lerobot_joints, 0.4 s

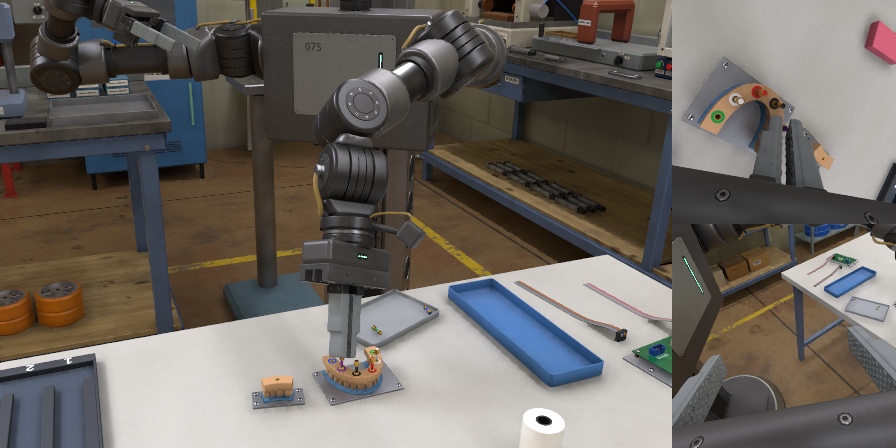R joints 75 63 -25 122 -66 51 -97, 378 -227 340, -8 90 -42, 99 13 10, 110. L joints 102 2 -134 45 -49 10 -154, 805 192 53, 51 10 -86, 77 -49 40, 6. Torso joints 607. Camera 1465 377 480, -89 -26 -37, -28 96 0
{"right_j1.pos": 75.1, "right_j2.pos": 63.3, "right_j3.pos": -25.3, "right_j4.pos": 122.4, "right_j5.pos": -65.8, "right_j6.pos": 50.8, "right_j7.pos": -97.2, "right_grip.pos": 100, "left_j1.pos": 101.6, "left_j2.pos": 2.2, "left_j3.pos": -133.5, "left_j4.pos": 45.0, "left_j5.pos": -48.8, "left_j6.pos": 10.4, "left_j7.pos": -154.2, "left_grip.pos": 5, "t1.pos": 606.9}

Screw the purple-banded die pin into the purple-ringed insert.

{"right_j1.pos": 75.0, "right_j2.pos": 63.4, "right_j3.pos": -25.2, "right_j4.pos": 122.5, "right_j5.pos": -65.7, "right_j6.pos": 50.9, "right_j7.pos": -97.1, "right_grip.pos": 100, "left_j1.pos": 103.2, "left_j2.pos": 1.4, "left_j3.pos": -139.7, "left_j4.pos": 47.2, "left_j5.pos": -44.2, "left_j6.pos": 13.8, "left_j7.pos": -168.9, "left_grip.pos": 12, "t1.pos": 606.7}
